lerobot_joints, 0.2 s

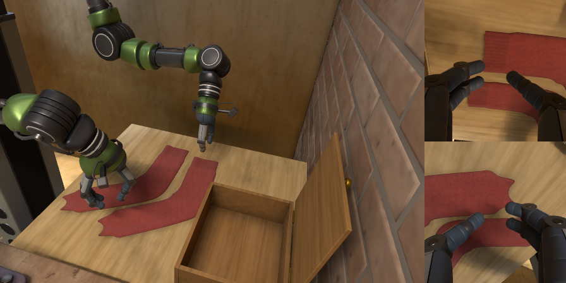R joints 7 -14 115 28 -73 135, 427 -213 885, 0 0 -100, -80 -60 0, 27, tips 0 -23 145, 12 21 146, -12 21 146. L joints -9 16 82 39 -88 105, 564 77 886, 0 0 -100, 8 -100 0, 28, tips 0 23 146, 12 -21 147, -12 -21 147. Torso joints 709. Base. Camera 744 -613 1387, -18 80 -57, 96 27 7
{"right_j1.pos": 6.8, "right_j2.pos": -13.7, "right_j3.pos": 115.2, "right_j4.pos": 28.0, "right_j5.pos": -72.5, "right_j6.pos": 134.5, "right_grip.pos": 22, "right_thumb_x.pos": 0.0, "right_thumb_y.pos": -23.1, "right_thumb_z.pos": 145.4, "right_index_x.pos": 11.5, "right_index_y.pos": 21.2, "right_index_z.pos": 146.1, "right_middle_x.pos": -11.5, "right_middle_y.pos": 21.2, "right_middle_z.pos": 146.1, "left_j1.pos": -8.8, "left_j2.pos": 15.7, "left_j3.pos": 82.2, "left_j4.pos": 38.8, "left_j5.pos": -87.6, "left_j6.pos": 105.0, "left_grip.pos": 22, "left_thumb_x.pos": 0.0, "left_thumb_y.pos": 23.3, "left_thumb_z.pos": 145.5, "left_index_x.pos": 11.5, "left_index_y.pos": -21.5, "left_index_z.pos": 146.5, "left_middle_x.pos": -11.5, "left_middle_y.pos": -21.5, "left_middle_z.pos": 146.5, "t1.pos": 709.3, "forward.pos": 0.0, "left.pos": 0.0, "turn_left.pos": 0.0}

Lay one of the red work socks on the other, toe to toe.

{"right_j1.pos": 7.3, "right_j2.pos": -13.3, "right_j3.pos": 109.6, "right_j4.pos": 29.1, "right_j5.pos": -68.2, "right_j6.pos": 131.5, "right_grip.pos": 22, "right_thumb_x.pos": 0.0, "right_thumb_y.pos": -23.4, "right_thumb_z.pos": 145.5, "right_index_x.pos": 11.5, "right_index_y.pos": 21.5, "right_index_z.pos": 146.2, "right_middle_x.pos": -11.5, "right_middle_y.pos": 21.5, "right_middle_z.pos": 146.2, "left_j1.pos": -9.0, "left_j2.pos": 16.5, "left_j3.pos": 75.6, "left_j4.pos": 39.0, "left_j5.pos": -83.0, "left_j6.pos": 101.6, "left_grip.pos": 22, "left_thumb_x.pos": 0.0, "left_thumb_y.pos": 23.5, "left_thumb_z.pos": 145.6, "left_index_x.pos": 11.5, "left_index_y.pos": -21.5, "left_index_z.pos": 146.3, "left_middle_x.pos": -11.5, "left_middle_y.pos": -21.5, "left_middle_z.pos": 146.3, "t1.pos": 709.2, "forward.pos": 0.2, "left.pos": -0.1, "turn_left.pos": 0.0}
